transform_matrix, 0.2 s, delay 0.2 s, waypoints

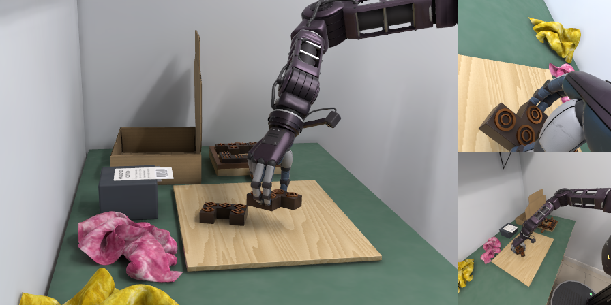R 524 26 858, 0 0 -100, 70 71 0, 50, tips 12 7 105, 20 70 105, 5 70 105, -8 34 49, -18 34 44. Base. Camera 749 1040 1224, -14 -95 -27, -99 14 1
matrix: -0.714 0.700 -0.001 0.524 0.700 0.714 0.001 0.026 0.001 0.000 -1.000 0.858; gripper: 0.050; thumb: 0.012 0.007 0.105; index: 0.020 0.070 0.105; middle: 0.005 0.070 0.105; ring: -0.008 0.034 0.049; little: -0.018 0.034 0.044
base: 0.000 0.000 0.000

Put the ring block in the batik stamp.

matrix: -0.531 0.848 -0.006 0.530 0.848 0.531 0.000 -0.102 0.004 -0.005 -1.000 0.860; gripper: 0.036; thumb: 0.014 0.025 0.103; index: 0.020 0.060 0.105; middle: 0.005 0.060 0.103; ring: -0.008 0.035 0.047; little: -0.017 0.034 0.044
